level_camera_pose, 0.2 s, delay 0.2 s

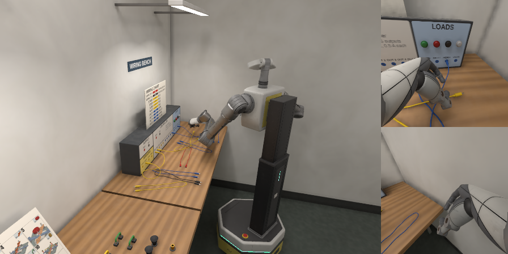R 502 749 2230, -59 80 -9, -15 0 99, 12, tips 16 31 123, 18 71 124, 7 47 80, -11 43 71. L 54 838 2120, 8 80 59, 99 0 -14, 12, tips 16 -30 122, 18 -71 123, 6 -47 80, -11 -43 71. Base. Camera 932, 1 37 93, 100 -2 0
R626687808441580491485500599012t500500500i500500500m500500500r500500500 L514710780508580559599500486012t500500500i500500500m500500500r500500500 B500500500

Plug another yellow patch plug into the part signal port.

R625687807441580491485500599012 L515723785507580560599500488013
